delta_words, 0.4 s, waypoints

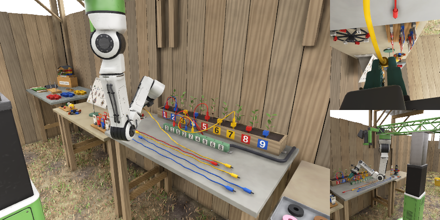R -164 371 1241, -52 64 56, -68 9 -73, 12. Base. Camera 538, 0 30 95, 100 2 0

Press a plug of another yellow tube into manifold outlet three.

R right 39 up 24 near 16 tipaway 8 ccw 10 tipright 24 close 11 B500500500
